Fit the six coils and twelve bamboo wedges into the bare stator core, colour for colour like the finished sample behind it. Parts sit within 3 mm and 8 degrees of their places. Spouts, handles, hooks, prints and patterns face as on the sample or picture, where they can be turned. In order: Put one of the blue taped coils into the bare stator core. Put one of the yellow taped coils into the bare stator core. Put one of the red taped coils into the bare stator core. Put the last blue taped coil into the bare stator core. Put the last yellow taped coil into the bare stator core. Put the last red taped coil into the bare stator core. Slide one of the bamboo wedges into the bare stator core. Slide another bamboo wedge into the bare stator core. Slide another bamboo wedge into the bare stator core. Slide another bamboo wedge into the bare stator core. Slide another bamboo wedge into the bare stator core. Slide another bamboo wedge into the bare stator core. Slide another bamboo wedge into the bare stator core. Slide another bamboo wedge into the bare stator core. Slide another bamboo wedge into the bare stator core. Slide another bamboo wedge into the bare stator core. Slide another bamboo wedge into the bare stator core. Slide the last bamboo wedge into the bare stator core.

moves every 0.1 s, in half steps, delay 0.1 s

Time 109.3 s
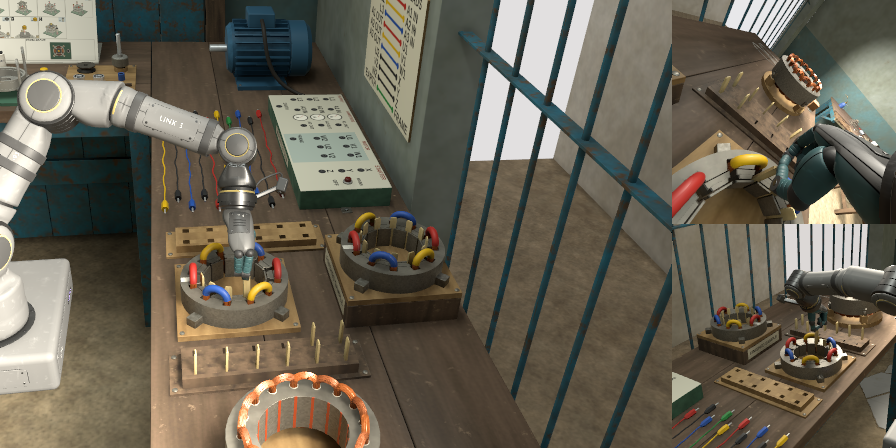C532 R472685497501600500507500400000t515534589i516542590m505537554e390625528

R503538500m500501499
R500544500e507516515
R500548500
R500548500
R502548499
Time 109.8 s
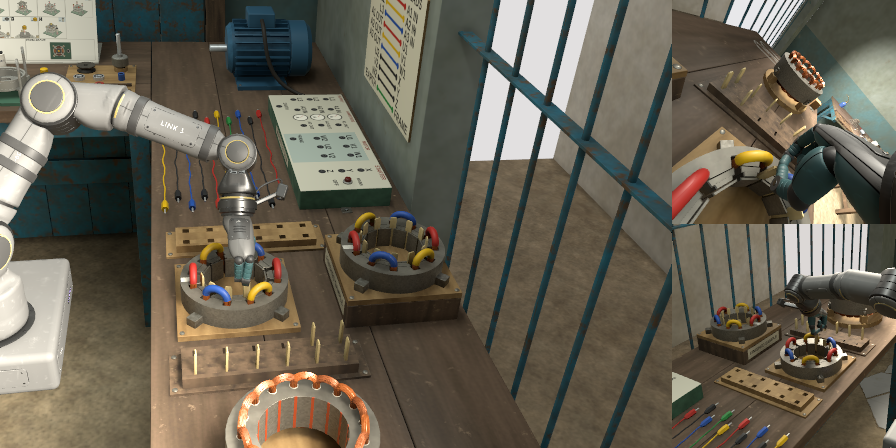C532 R472689497501600500507500400000t515534589i516542590m505538553e391626530

hold
R502530499
hold
hold
R502510499t503518489i503484489
R502494499t501509496i501493496m500500503
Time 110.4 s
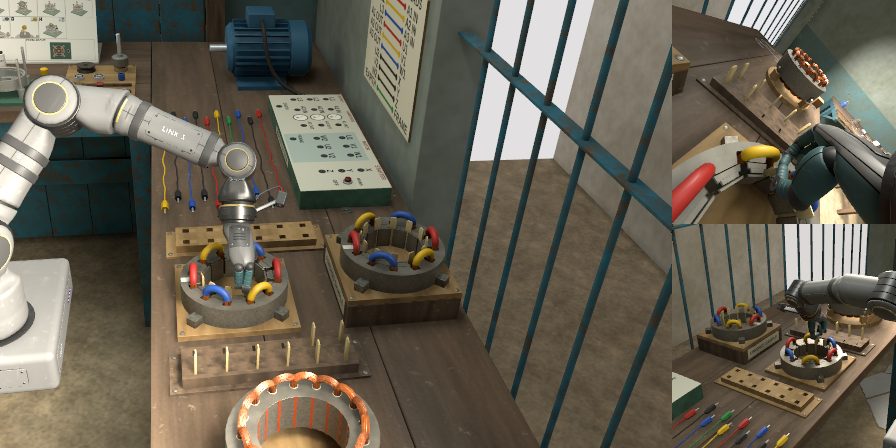C532 R472692497501600500507500400000t515534588i517542589m505538553e392627530

R502474499500492503500t500497501i499506501m500497506
R505456496501484502500t500492502i498510502m500500507
R511452491500472500500m500500505
R518462484500462500500t500494501i499506501m500500504
R527476479500456500500
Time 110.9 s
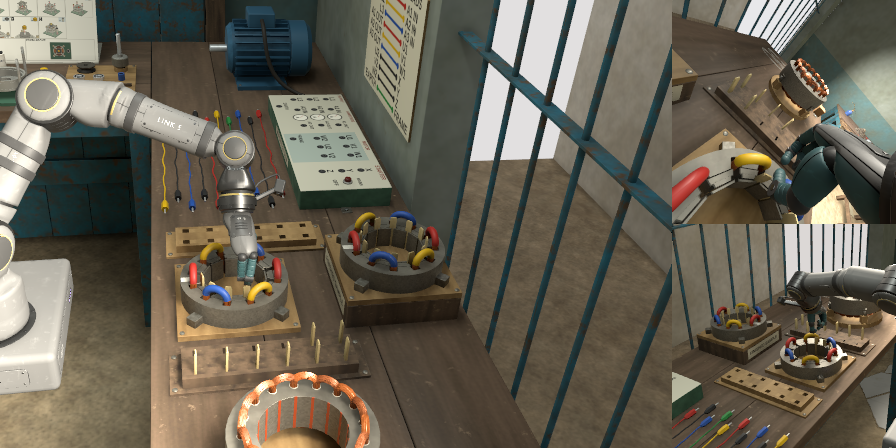C532 R474684496500600500521500402005t515527591i515551592m505537561e389623527

R531486478500452500500m500500502
R533492477500452500500
R533494477500452500500
R533496474500452500500
R533498474500452500500
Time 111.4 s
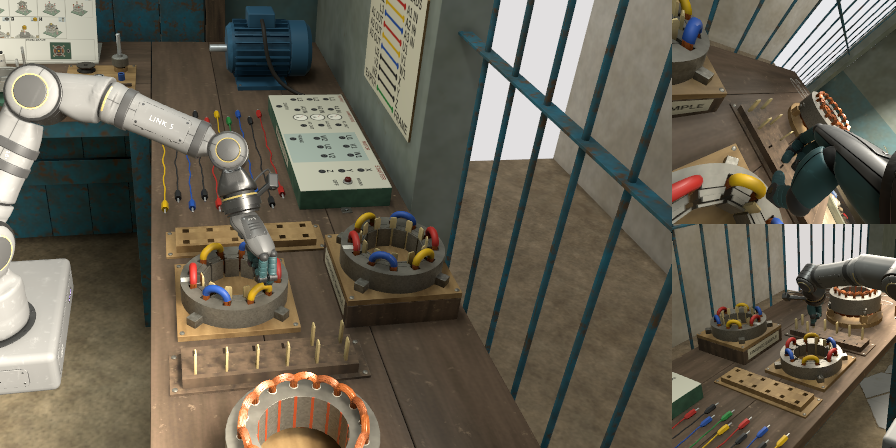C532 R481682491499600500554500416006t514526590i515553591m505537562e388618520

R534500476500452497500
R534500476500452497500
R533500474502452499500
R533498474500452500500
R533498474500452500500
